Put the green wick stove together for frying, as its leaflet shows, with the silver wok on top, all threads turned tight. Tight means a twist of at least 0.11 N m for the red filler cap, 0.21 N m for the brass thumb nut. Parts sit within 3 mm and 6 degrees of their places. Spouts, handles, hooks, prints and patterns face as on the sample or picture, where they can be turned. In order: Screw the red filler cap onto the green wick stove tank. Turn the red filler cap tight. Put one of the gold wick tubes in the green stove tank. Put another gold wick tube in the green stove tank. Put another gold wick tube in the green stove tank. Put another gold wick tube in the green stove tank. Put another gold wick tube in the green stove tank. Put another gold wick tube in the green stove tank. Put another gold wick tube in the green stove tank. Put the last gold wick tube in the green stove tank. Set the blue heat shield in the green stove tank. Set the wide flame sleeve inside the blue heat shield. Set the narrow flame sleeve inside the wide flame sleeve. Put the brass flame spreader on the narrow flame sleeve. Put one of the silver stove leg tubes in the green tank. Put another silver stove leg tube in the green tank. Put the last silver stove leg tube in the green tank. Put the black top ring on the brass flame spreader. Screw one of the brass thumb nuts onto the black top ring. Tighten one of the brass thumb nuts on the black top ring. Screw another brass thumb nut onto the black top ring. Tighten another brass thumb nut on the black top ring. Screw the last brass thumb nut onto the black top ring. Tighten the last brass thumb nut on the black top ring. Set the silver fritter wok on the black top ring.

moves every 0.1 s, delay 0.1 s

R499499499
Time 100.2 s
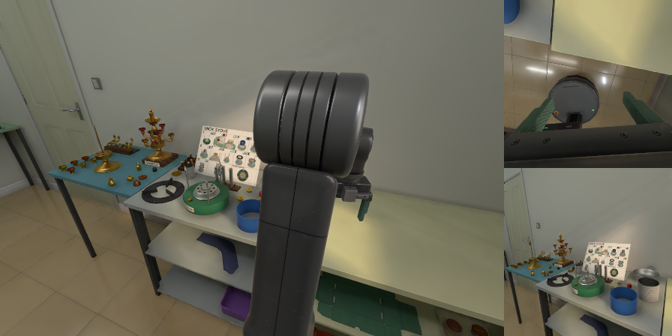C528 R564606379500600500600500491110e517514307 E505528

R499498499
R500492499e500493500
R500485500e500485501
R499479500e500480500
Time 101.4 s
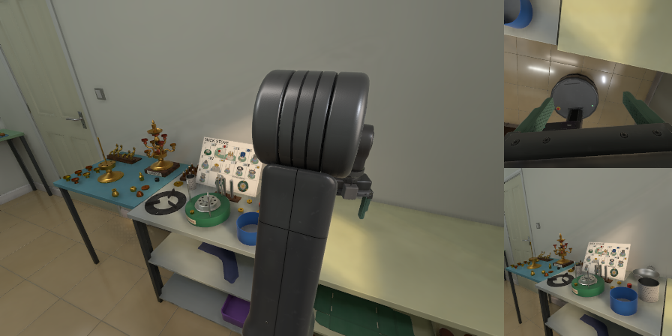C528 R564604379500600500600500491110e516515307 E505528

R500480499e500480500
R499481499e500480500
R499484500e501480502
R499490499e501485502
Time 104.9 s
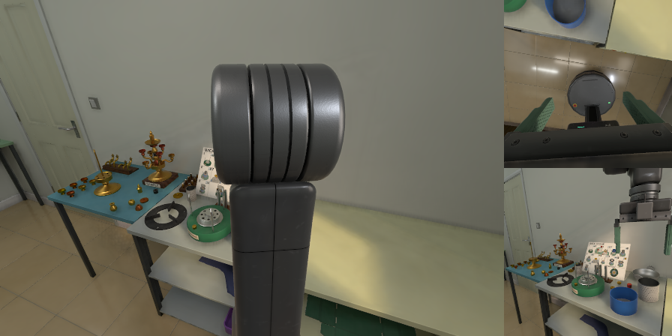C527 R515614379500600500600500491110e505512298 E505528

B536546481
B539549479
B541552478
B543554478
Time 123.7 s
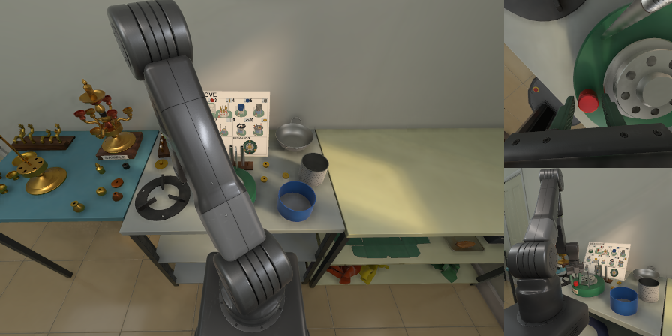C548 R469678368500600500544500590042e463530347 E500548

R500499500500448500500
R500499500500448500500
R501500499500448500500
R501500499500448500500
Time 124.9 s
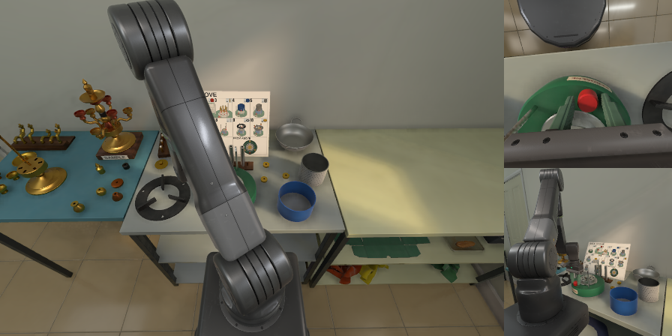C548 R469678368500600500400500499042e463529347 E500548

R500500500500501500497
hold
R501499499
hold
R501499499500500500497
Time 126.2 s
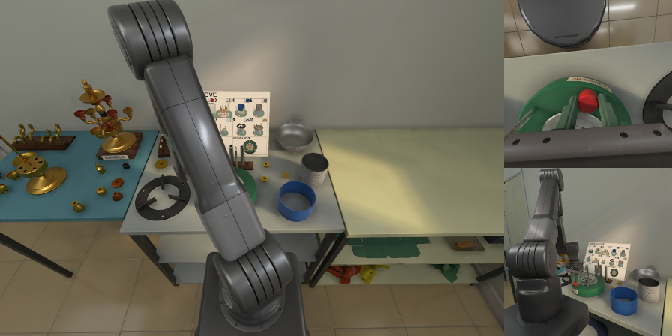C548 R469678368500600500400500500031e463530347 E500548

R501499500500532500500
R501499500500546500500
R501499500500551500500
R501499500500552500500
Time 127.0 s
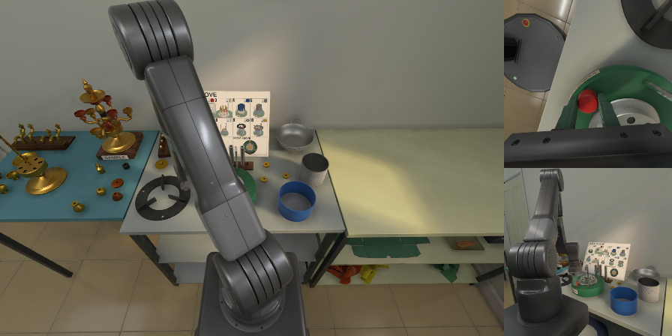C548 R469678368499600500462500592031e463530348 E500548

R501499499500552500500
R501499499500551500500
R501498499500551500500
R501498499500551500500
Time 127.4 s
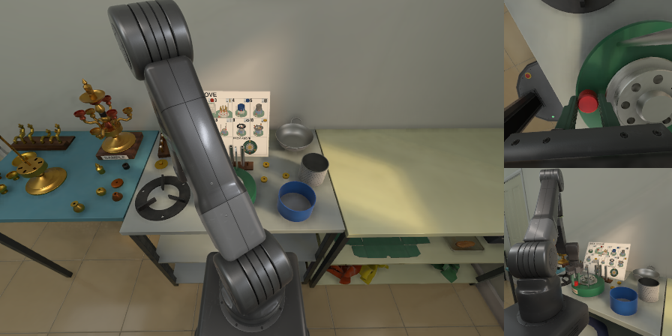C548 R469678368500600500538500593031e463530348 E500548

R501498499500551500500
R501498499500551500500
R501498499500551500500
R501498499500551500500
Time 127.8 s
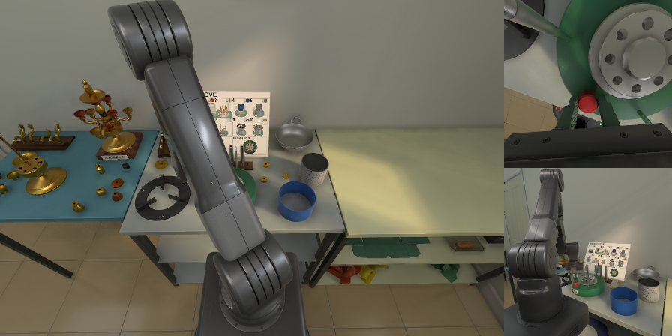C548 R469678368500600500592500540031e463530348 E500548

R501498499500552500500
R501498499500552500500
R501498499500551500500
R500498499500551500500
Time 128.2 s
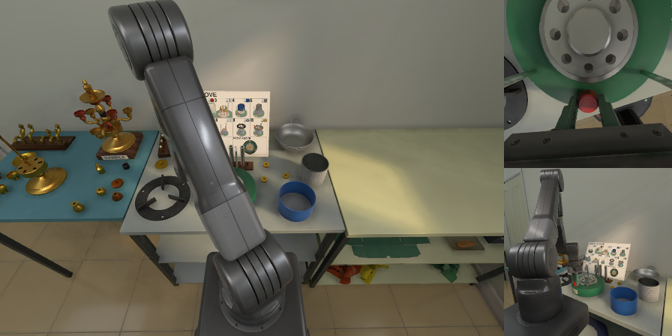C548 R469679368500600500593500464031e463530348 E500548

R500498499500551500500
R500497499500551500500
R500497499500551500500
R500497499500551500500
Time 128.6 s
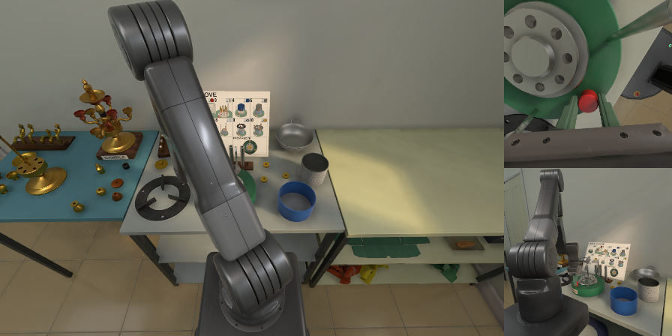C548 R469679368500600500542500409031e463530348 E500548

R500497499500551500500
R500497499500552500500
R500498499500552500500
R501498499500540500500
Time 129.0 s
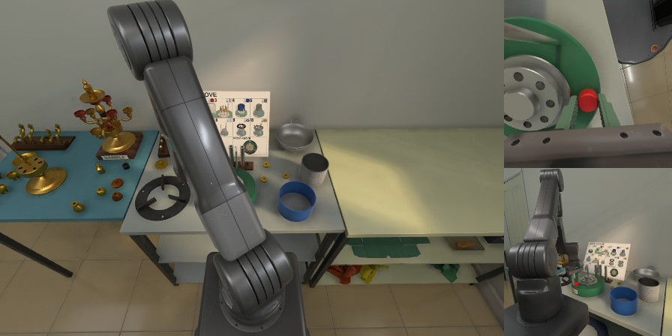C548 R469678368500600500467500406031e463530347 E500548

R501499499501520500500
hold
hold
hold
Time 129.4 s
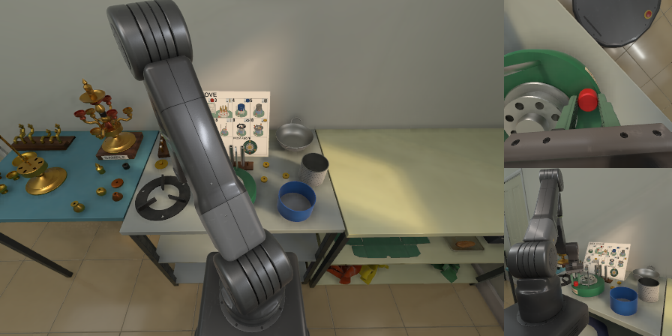C548 R469678368500600500435500424031e463530347 E500548

R501499499500500500511
hold
hold
hold
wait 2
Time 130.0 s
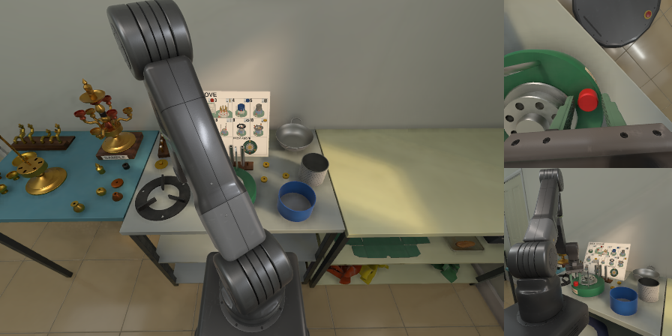C548 R469678368500600500435500424042e463530347 E500548

R501493499
R501482499
R500471499
R500464499
R501467500
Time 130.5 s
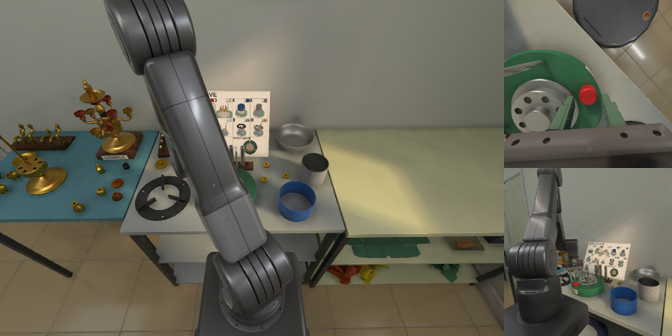C548 R469671368500600500435500424042e467524341 E500548

R501476500
R500487500
R500495499
hold
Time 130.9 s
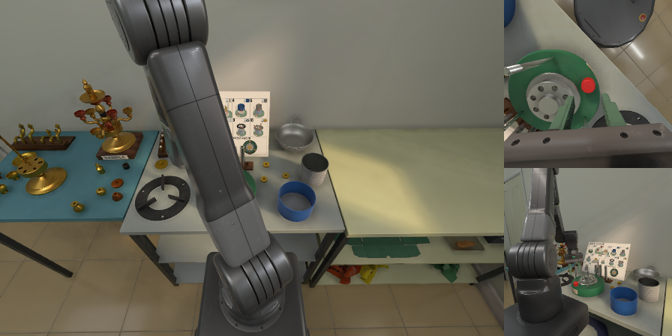C548 R469660368500600500435500424042e473517332 E500548

hold
hold
R501499500 B500502500
B500510500
B500520500
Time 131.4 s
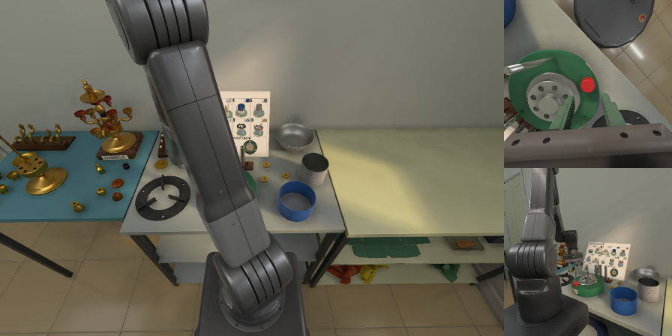C548 R469660368500600500435500424042e473516332 E500548

B500531500
B501541500
B501550501
B501556501
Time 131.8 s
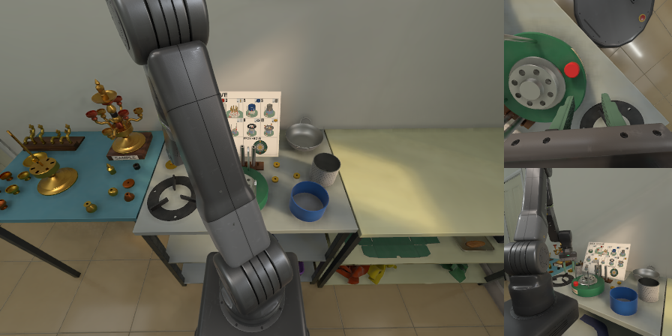C548 R469660368500600500435500424042e475516332 E500548

R499500499 B501561500
B501564500
B500566501
B500566501
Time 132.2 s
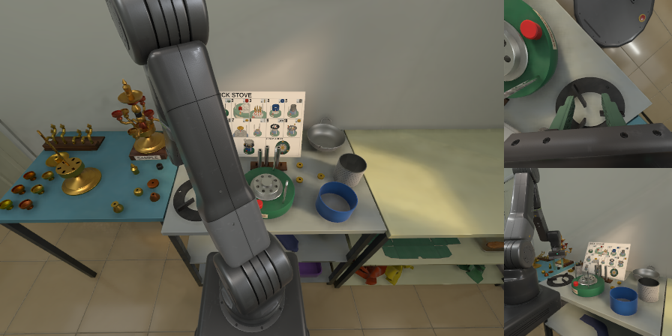C548 R469660368500600500435500424042e477516332 E500548

B501564500
B501561500
B501555501
B501548501
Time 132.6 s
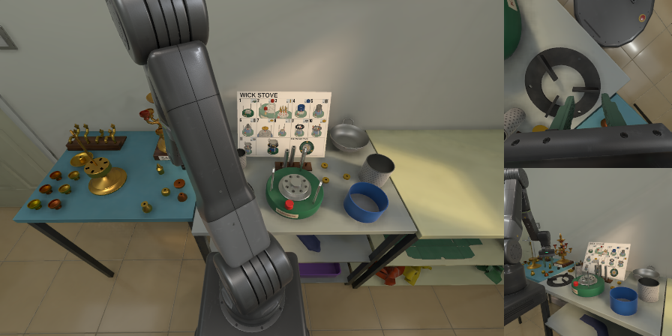C548 R469660368501600500435500424042e476516332 E500548

B501540500
B500531500
B500520500
B500510500
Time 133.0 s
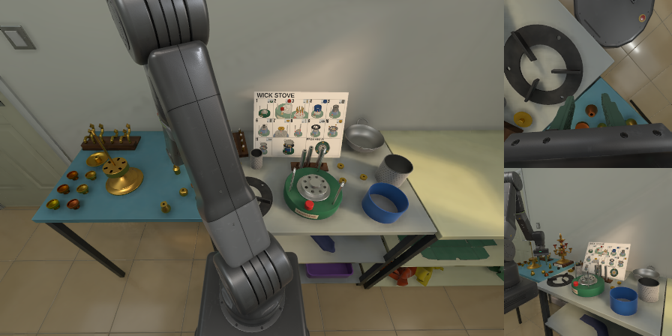C548 R469660368501600500435501424042e475516332 E500548

hold
hold
hold
hold
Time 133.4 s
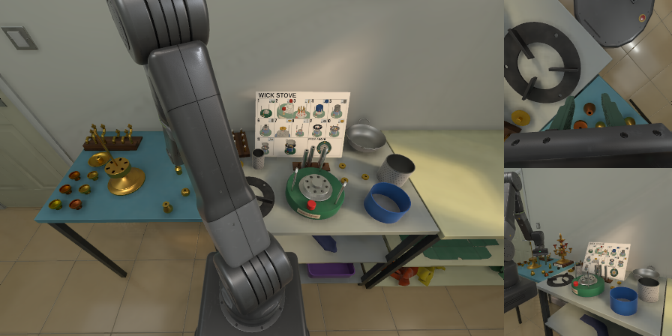C548 R469660368500600500435500424042e473516332 E500548

hold
hold
R504501510500498500497
R508502523500495500500
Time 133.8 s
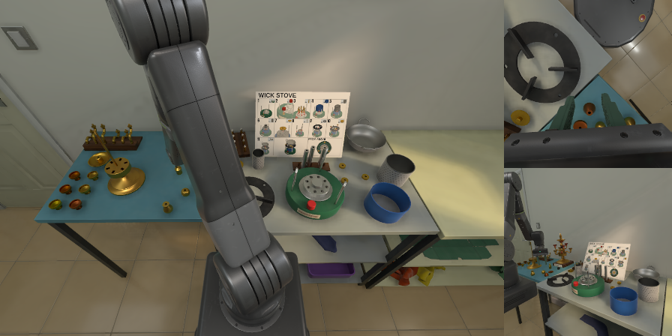C548 R469660369500600500435500424042e473516332 E500548

R512503538500492500500
R514505547500490500497
R516505552500489500500
R516505553501489500497
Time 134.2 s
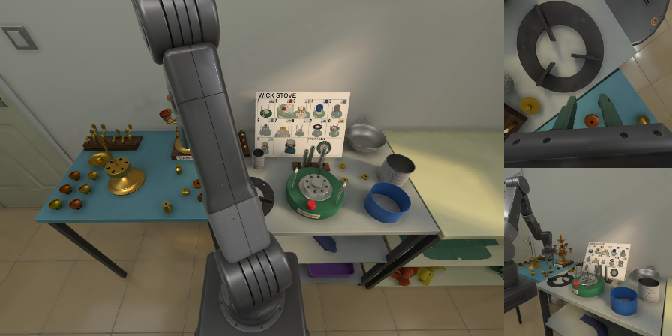C548 R474662386500600500446500416036e476521341 E500548

R516505553501489500500
R516505552500489500497
R516505552500489500500
R516504552501489500497
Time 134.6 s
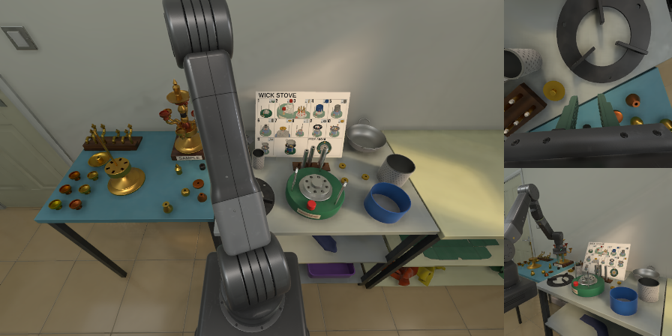C548 R481665410500600499461499408030e480529355 E500548

R516504552501489500500
R516505552501489500500
R516506552501489500500
R516506550500490500500
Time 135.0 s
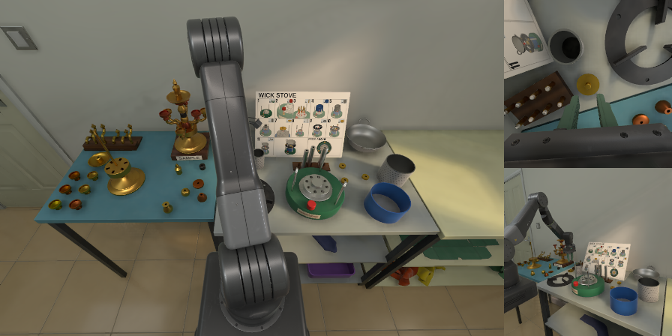C548 R488667433500600500477500403027e484540367 E500548

R514509543500491500500
R510512534501493500497
R506513519501496500500
R502511506
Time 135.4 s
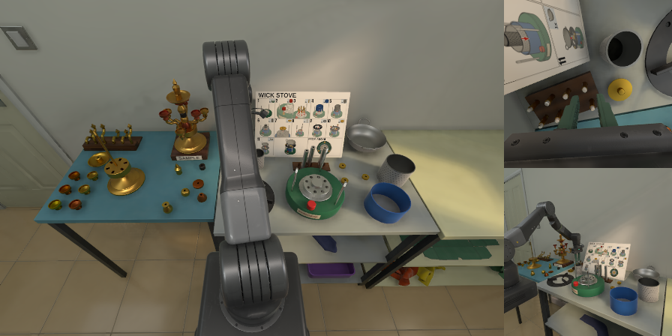C548 R493672450500600499489499401027e488553378 E500548

R500506500
hold
hold
hold
hold
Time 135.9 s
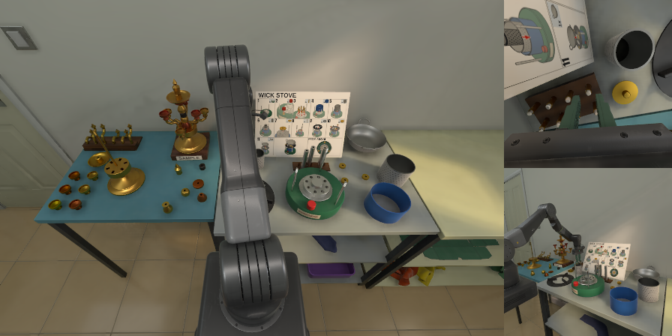C548 R493674451500600500490500401024e488557380 E500548

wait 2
R500508499
R500517498
R501523498500499500500
R501523499
R500518499
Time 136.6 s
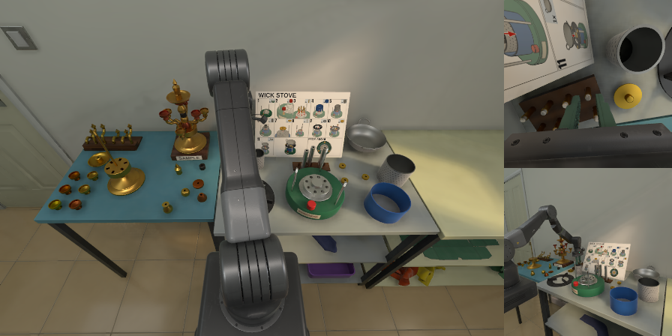C548 R493681451500600500490500400024e487560382 E500548

R500511499
R500504499
hold
hold
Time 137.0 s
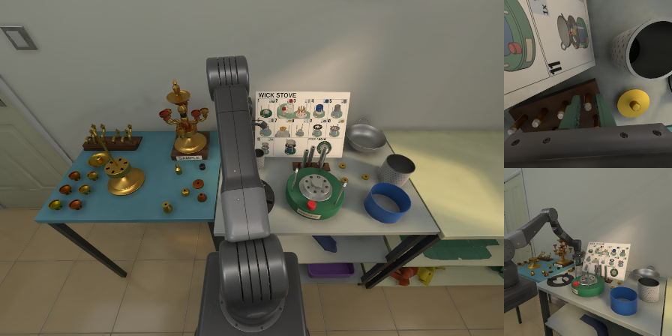C548 R493687451500600500490500400024e487564384 E500548

R500499499500500500494
hold
R500499500500500500494
hold
R501500499500500500494
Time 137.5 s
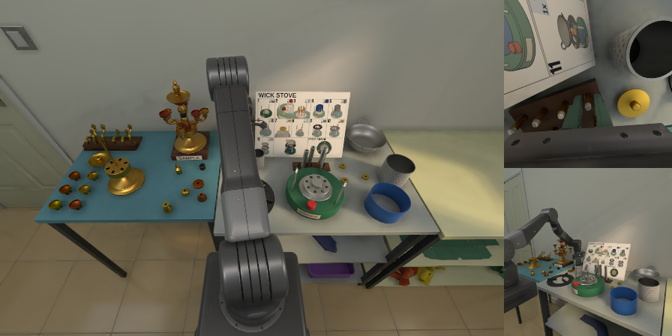C548 R493686451500600500490500400018e487564384 E500548

hold
R500499499500500500494
R500499499500500500496
hold
R500499499501500500496
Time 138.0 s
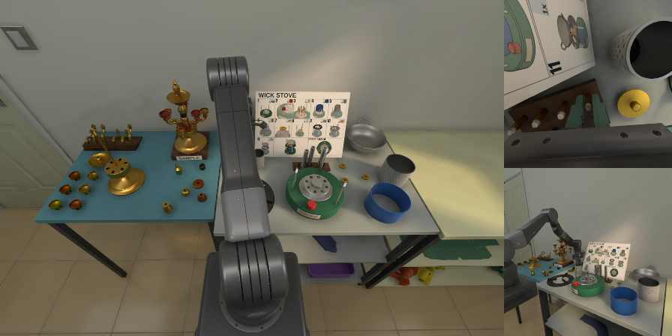C548 R493687451500600500490500400012e487564384 E500548

hold
hold
R501494499
R501483499500500500497
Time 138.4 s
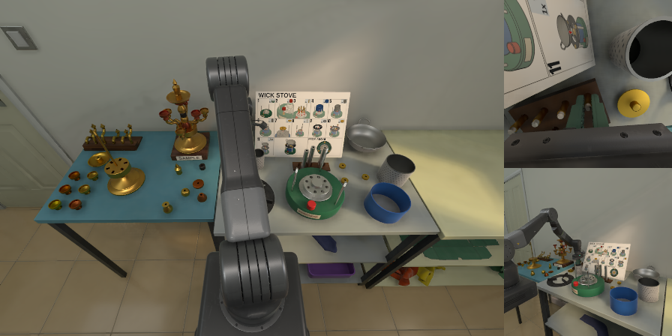C548 R493687451500600500490500400011e487564384 E500548

R505472496500501500497
R512463489500501500497
R521461482500501500497
R529462476500501500497
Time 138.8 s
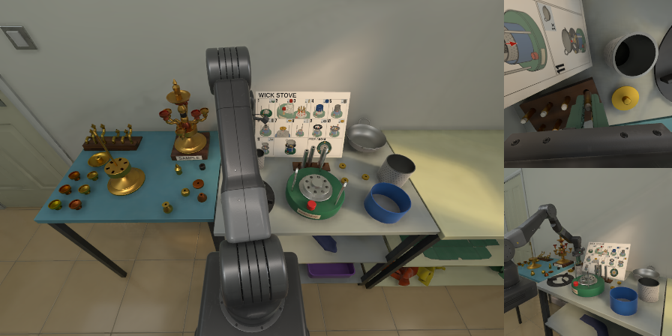C548 R496676449500600500490500401011e489556379 E500548

R534466473499502500497
R536471470499502500497
R538477468500502500497
R540482467500502500497
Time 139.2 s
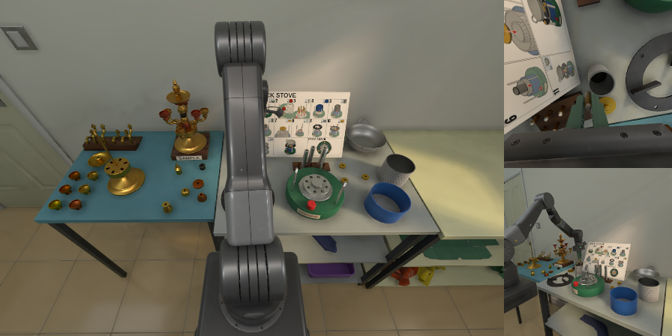C548 R510661438500600500487500401011e497541369 E500548

R542488466500502500497
R542494465499502500497
R542498465499502500497
R542499465500502499497
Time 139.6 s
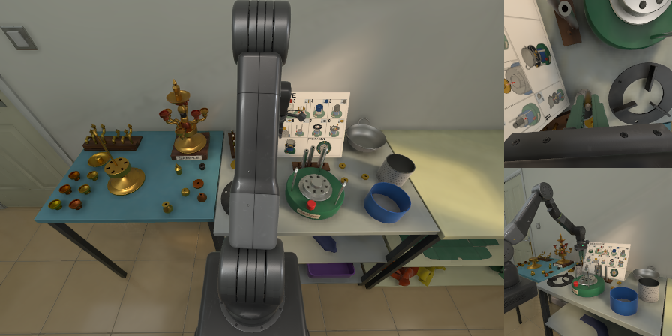C548 R528656423500600500484500401011e507532361 E500548

R542499465500502499497
R542499465500502500497
R542499465500502500497
R542499465500502500497
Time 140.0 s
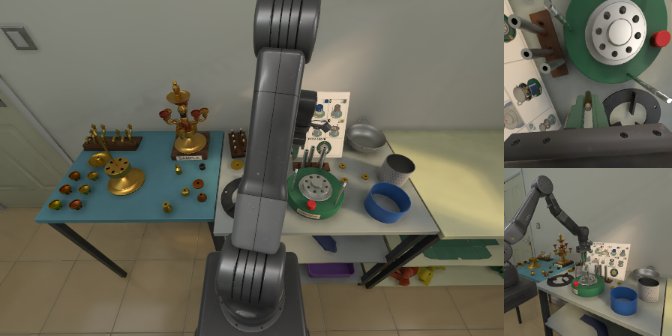C548 R546656408500600500481500402011e517527354 E500548

R542500465500502499497
R542501465499502499497
R537503468499502500497
R531506474500502500497
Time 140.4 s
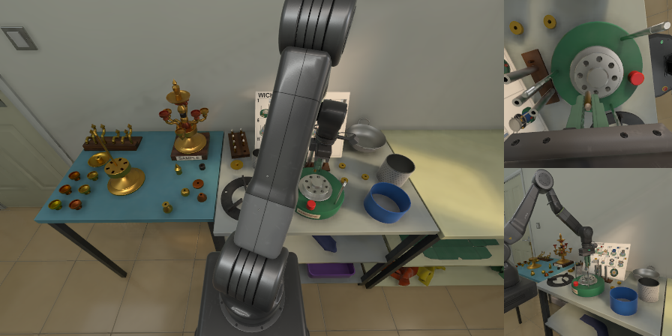C548 R565656393500600500478500402011e528525348 E500548

R521509482500501499497
R509511491500500499497
R502509497500500499497
R499504499500500500497
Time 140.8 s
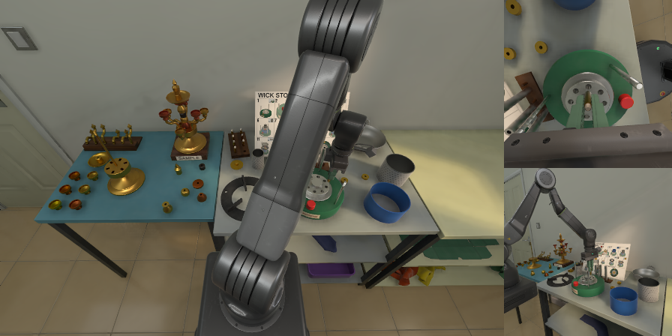C548 R574660385500600500477500403011e534527347 E500548

R499500499500500500497
R499499499500500500497
R499499499500500500497
R499503499500500500497
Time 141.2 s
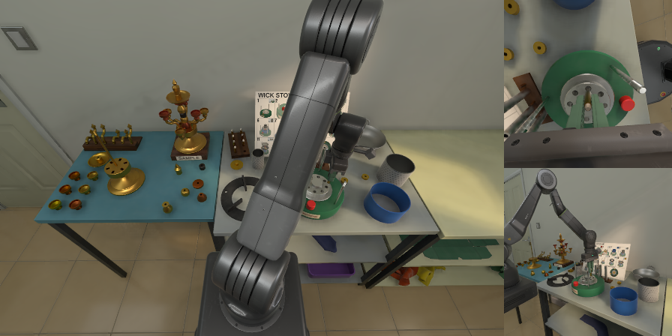C548 R575661385500600500477500403011e535528348 E500548

R498511499500501499497
R498515499500501499497
R499512499500500500497
R499509499500500500497
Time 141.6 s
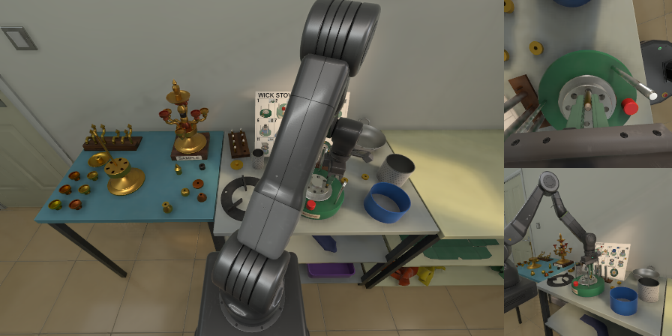C548 R574666385500600500476500403011e536530350 E500548

R499507499500500500497
R499505499500500500497
R499502499500500500497
R499500499501500500497
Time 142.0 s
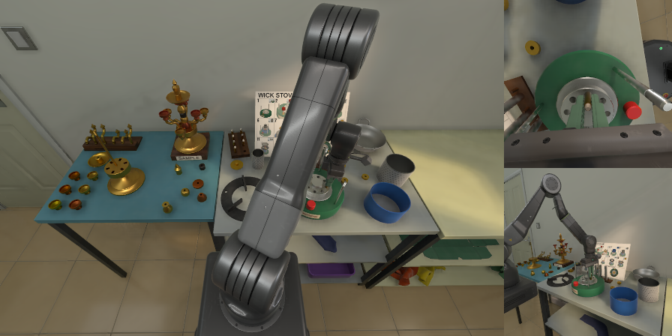C548 R574669385500600500476500403011e537532352 E500548

R499499499501500500497
R499498499500500500497
R499499499500500500497
R499499499500500500497
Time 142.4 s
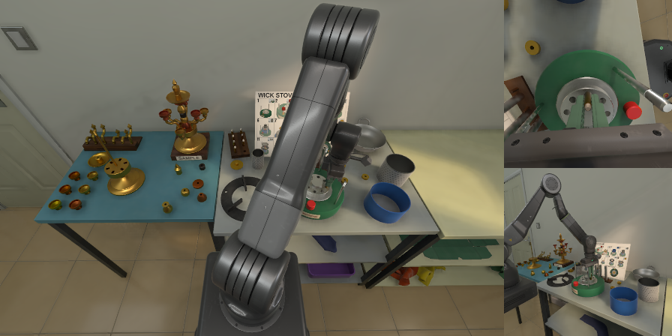C548 R574669385500600500476500403011e537532352 E500548

R499499499500500500497
R498499499500500500497
R498499498500500500497
R499499498500500500497
R499499499
R499499499500500500497
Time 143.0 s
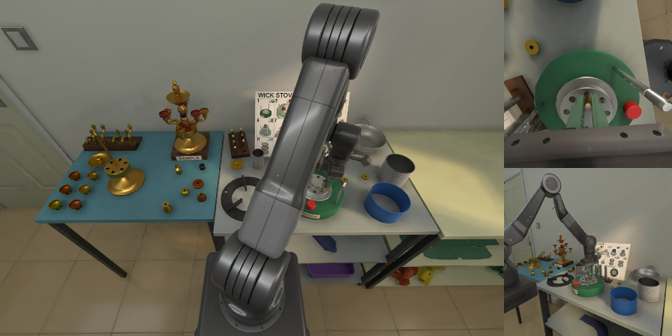C548 R574669385500600500476500403011e537532352 E500548

R499500499500500499497
R499505499500500499497
R499510499500500500507
R499507499
R499502499
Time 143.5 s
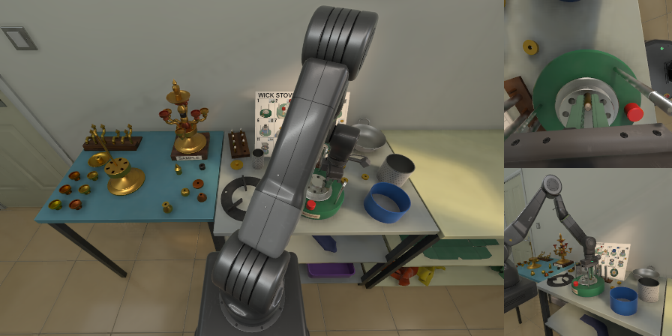C548 R574672385500600500476500403011e538534354 E500548

hold
hold
hold
R499497499
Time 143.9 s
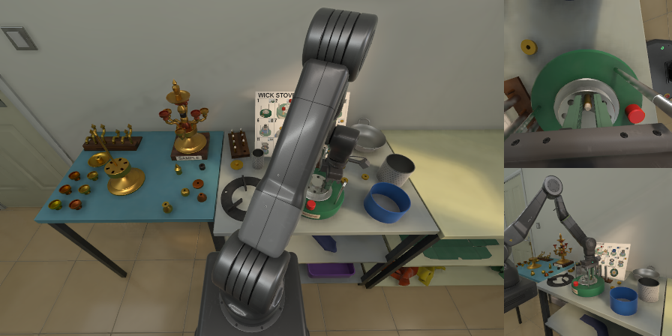C548 R574673385500600500476500403018e538534354 E500548

R499485499
R497473500500500500507
R486472508
R473478517
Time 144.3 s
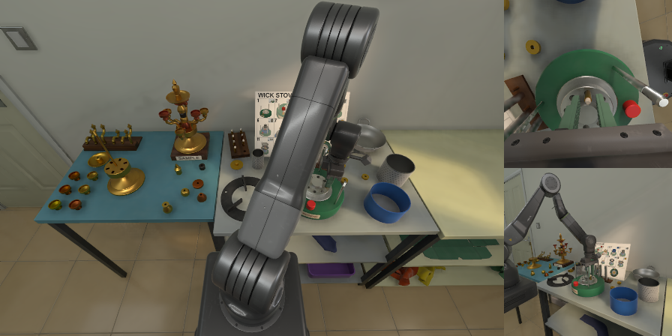C548 R574667385500600500476500403025e536530351 E500548

R462489525
R456497529
R454503530
R454503530
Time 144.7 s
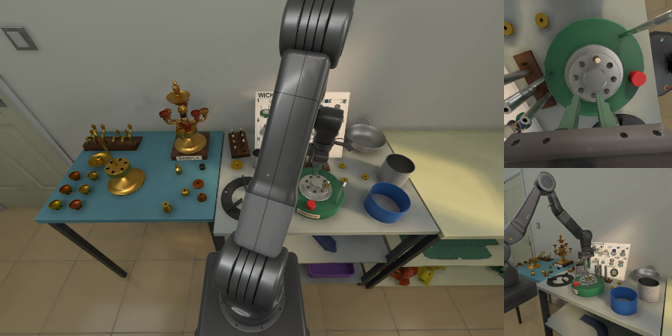C548 R559661395500600500476500403025e525528352 E500548

R454503530
R454504530
R455504531
R455504531
